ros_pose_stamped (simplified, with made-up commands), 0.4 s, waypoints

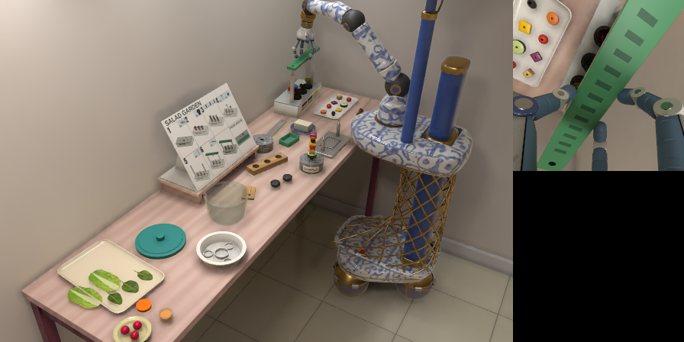R 607 -131 1137, 10 0 -99, 99 9 10, 54, tips 0 -38 147, 27 18 146, -28 19 146. Base. Camera -566 2096 2074, 46 -70 -55, -84 -55 0
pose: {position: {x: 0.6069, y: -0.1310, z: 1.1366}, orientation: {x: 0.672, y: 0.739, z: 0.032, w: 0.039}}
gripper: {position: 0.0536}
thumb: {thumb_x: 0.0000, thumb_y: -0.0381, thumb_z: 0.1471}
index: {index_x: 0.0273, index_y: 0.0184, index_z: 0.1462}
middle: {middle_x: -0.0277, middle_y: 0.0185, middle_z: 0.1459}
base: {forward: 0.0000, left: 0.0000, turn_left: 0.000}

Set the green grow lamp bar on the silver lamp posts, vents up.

pose: {position: {x: 0.6108, y: -0.1352, z: 1.1351}, orientation: {x: 0.674, y: 0.738, z: 0.010, w: 0.018}}
gripper: {position: 0.0384}
thumb: {thumb_x: 0.0000, thumb_y: -0.0326, thumb_z: 0.1461}
index: {index_x: 0.0277, index_y: 0.0160, index_z: 0.1460}
middle: {middle_x: -0.0282, middle_y: 0.0162, middle_z: 0.1458}
